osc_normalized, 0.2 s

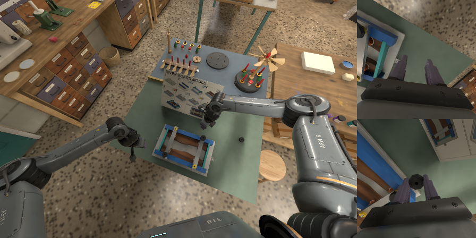R 454 -247 930, 0 0 -100, 56 -83 0, 34. L 400 194 952, 0 0 -100, 26 97 0, 46. Base. Head -12 67. Camera 217 -12 1706, 38 -8 -92, -20 -98 0

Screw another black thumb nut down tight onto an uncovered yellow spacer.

[0.018, 0.239, 0.044, 0.005, -0.002, 0.225, 1.00, 0.000, 0.000, 0.000, 0.000, 0.000, 0.000, 0.01, 0.000, 0.000, 0.000, 0.000, 0.000]
